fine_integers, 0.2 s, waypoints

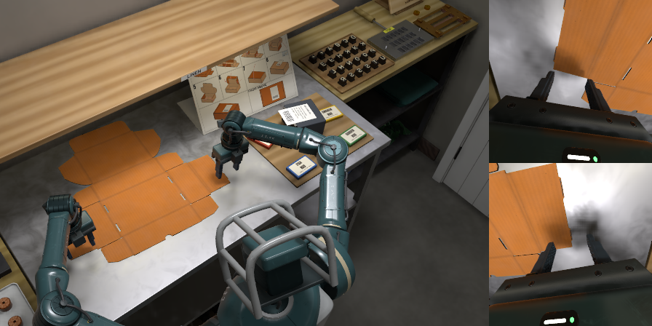R 521 -264 38, 0 7 -100, -3 -100 -7, 60. L 537 251 40, 0 -7 -100, -3 -100 7, 60. Base. Camera -332 475 1377, 48 -45 -75, -63 -77 7
52073,-26389,3787,-30723,449,-11,5964,53720,25064,4031,30688,-402,8,5991,0,0,0

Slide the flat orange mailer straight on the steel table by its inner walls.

55254,-26347,3700,-30709,734,-64,5964,58130,25200,3946,30715,-735,44,5991,-7,-1,0
